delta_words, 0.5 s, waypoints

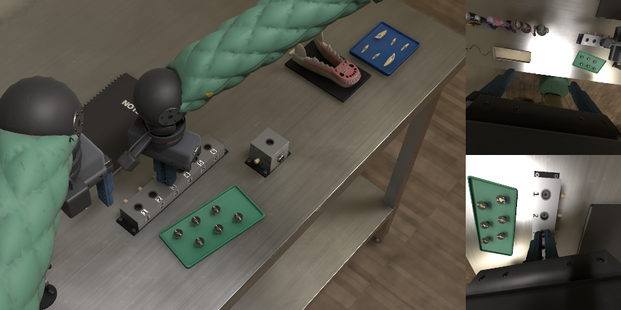R -75 1100 771, 0 100 0, -91 0 41, 8. L -178 840 514, 0 100 0, 72 0 70, 110. Camera 1147, 3 80 60, 100 -4 0

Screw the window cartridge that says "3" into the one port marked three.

R up 6 cw 22 open 21 L left 2 down 2 away 2 tipaway 0
